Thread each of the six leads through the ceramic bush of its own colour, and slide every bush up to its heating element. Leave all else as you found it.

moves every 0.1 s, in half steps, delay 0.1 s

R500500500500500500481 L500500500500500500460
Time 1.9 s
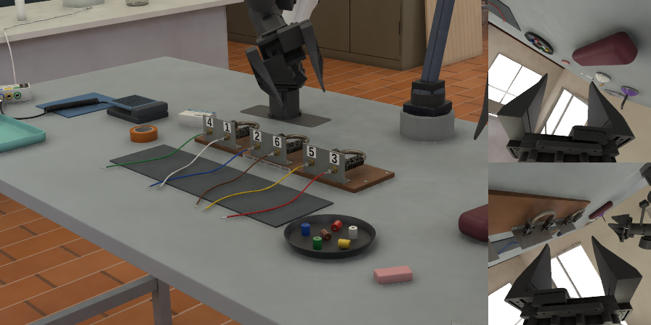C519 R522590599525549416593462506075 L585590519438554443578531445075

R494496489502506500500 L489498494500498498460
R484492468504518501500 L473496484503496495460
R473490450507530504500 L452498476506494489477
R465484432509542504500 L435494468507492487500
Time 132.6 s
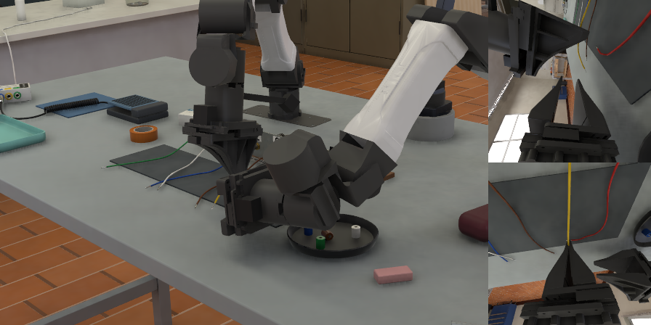C519 R493609541489598481571494430000 L490600523420516558507598484025

R488540540528496493500 L530500471505454454500
L531498469508454453500
L531496468508452453500
L531492466508452451500
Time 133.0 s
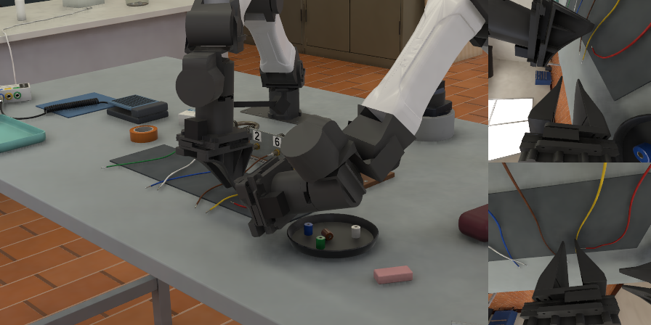C519 R491613545491599491571500430018 L494601521416531544529595489025

R501500504505496497500 L531492468508452453500
R500492502503494496500 L532494472508452451500
R499484504503492496500 L535498477508452451500
R499480504505490497500 L535498480508452451500
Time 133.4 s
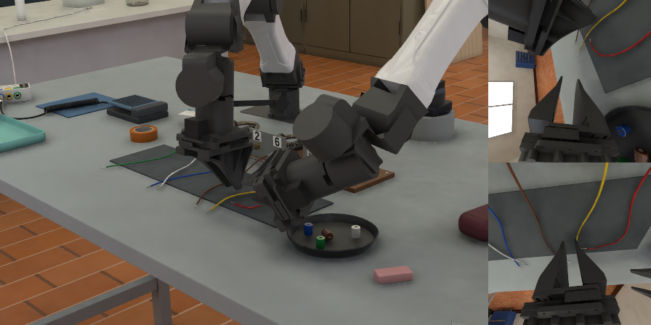C519 R491612545491599490572500431018 L496600518416546529548588499025

R497480505505488497500 L529486477501456453500
R493482505505486497538 L524474474493458454500
R490492508505484497500 L524470472487462453500
R487498512507484495500 L523468476483466452500
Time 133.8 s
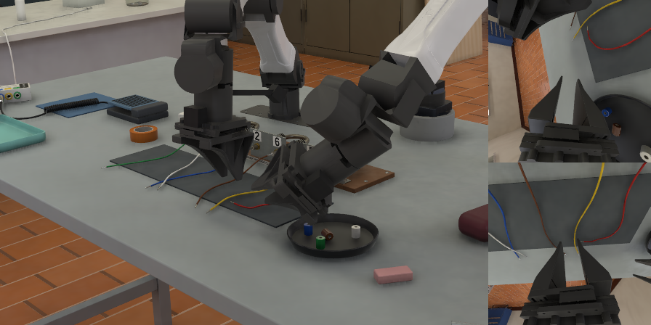C519 R490607544491599488575499434049 L500601514424563514565576508025

R485502511507484495500 L527464477481470451500
R484500509505484497500 L537472481480470449500
R485500505501484496500 L544500484483472443500
R483502505498482498500 L549524488486472440500
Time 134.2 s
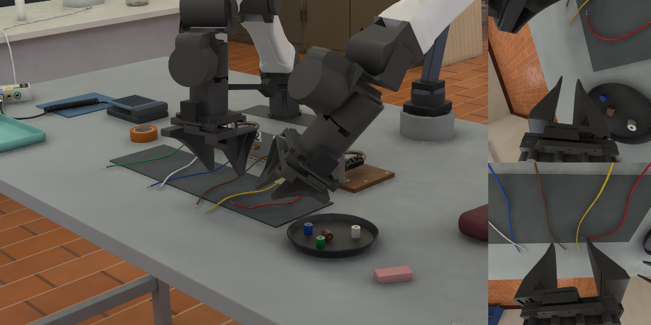C519 R488606545491599488579500439056 L502599511437578500578562511025

R482502500496482497500 L551530488486472438500
R478500498494482499500 L552532486486472436500
R478500498494484499500 L555536482485470434500
R478500496494484499500 L561542482485470432500
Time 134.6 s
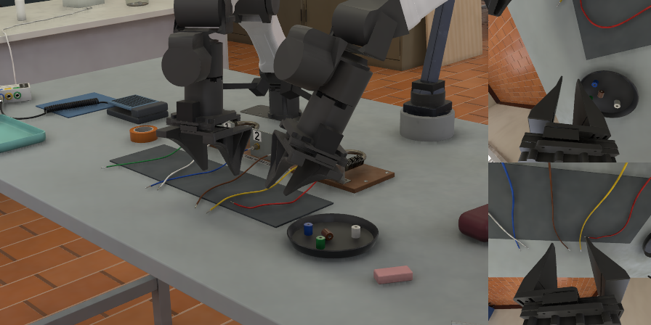C519 R485606546492599487583500444056 L505598509456589487588546516025

R480498496494484499500 L571544484484470429500
R480498496494482499500 L577542481484470429500
R480498496494482499500 L582544478483472431500
R478498498494482499500 L584548476483474433500
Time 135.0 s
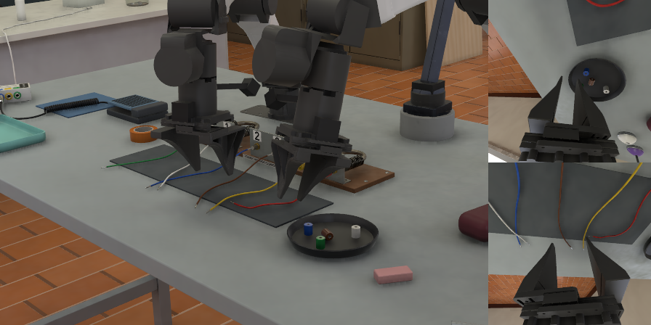C519 R483606546493599486586500450056 L511601505482595476594524524025

R480498498494484499500 L584550478484476438500
R484496497494486499500 L577548483486480446500
R489496496 L559536490490486459500
hold
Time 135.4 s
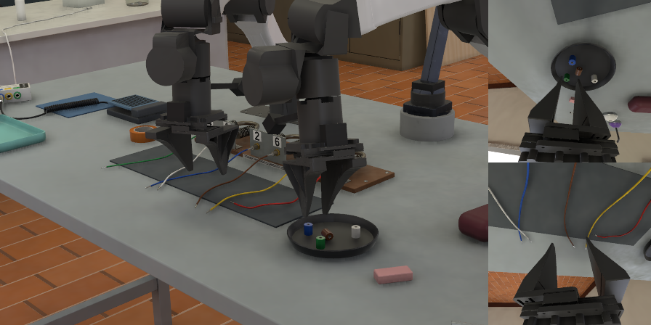C519 R480606547493599486589500455056 L520607502506595469595504532025

L523512498493494482500
L510508500496496489500
hold
hold
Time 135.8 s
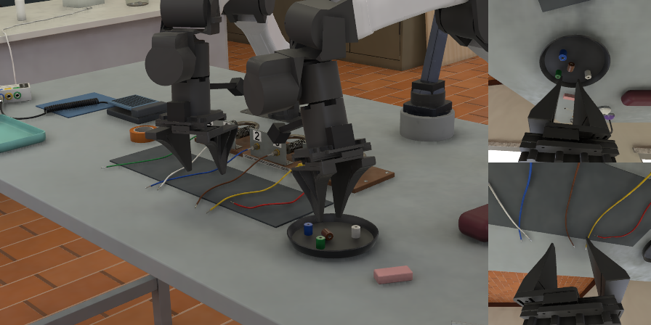C519 R480606547493599486590500456056 L522606501511594468594500534025

hold
L503516505
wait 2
R495518495498502500464 L501534506499502494500
R491540496500506500500 L498550510501504494500
R486554497502508500500 L497562514503506495500
